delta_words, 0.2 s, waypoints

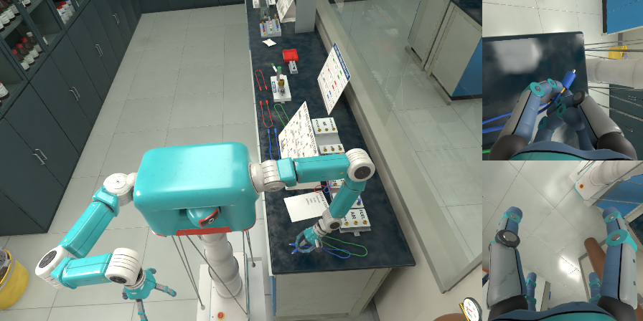R -356 936 321, 0 100 0, 100 0 3, 126, tips 0 -73 123, 72 0 123, 0 72 123, -72 0 123. L 149 1318 640, -62 76 -20, -55 -60 -58, 0, tips 0 -17 96, 10 0 123, 0 16 69, -6 0 122. Base. Camera 2226, -6 74 67, 100 8 0

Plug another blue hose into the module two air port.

R right 0t500500500 L right 8 down 3 away 3 tipaway 6 ccw 19 tipleft 3t500494489i489500494m500501510r511500493 B500500500
